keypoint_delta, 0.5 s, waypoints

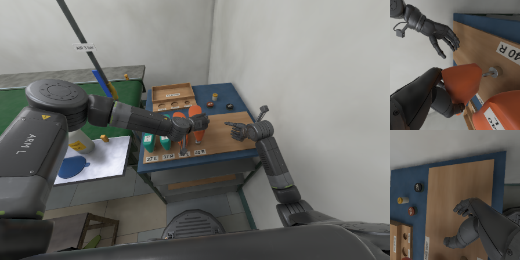R 194 531 469, -64 40 65, 63 76 15, 70, tips 15 4 124, 21 89 126, 4 90 126, -13 90 122, -28 91 108. L 10 493 464, -15 60 79, -99 -6 -14, 48, tips 16 -14 124, 21 -77 125, 5 -76 125, -12 -70 121, -28 -72 110. Base. Head -5 50. Camera 1456, 0 77 64, 100 0 0

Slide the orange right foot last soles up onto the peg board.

R500500500497496499503503501t500500500m500501500r500500500l501500500 L500513492516484515487479511t499465491i499518496m499511497r500503499l500500500 B500500500
